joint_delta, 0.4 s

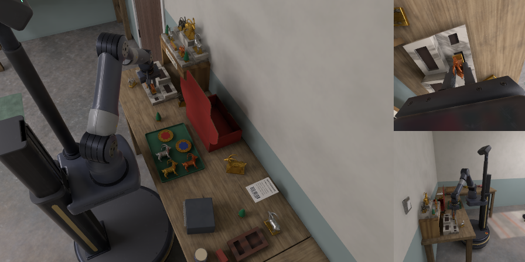R joints -52 51 76 -1 44 142, 401 435 72, 11 12 -99, -99 -1 -11, 20. Torso joints 515. Base. Camera 122 -691 1147, 27 55 -79, 91 -42 2

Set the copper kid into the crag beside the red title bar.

R499504499500497501480 B500500500
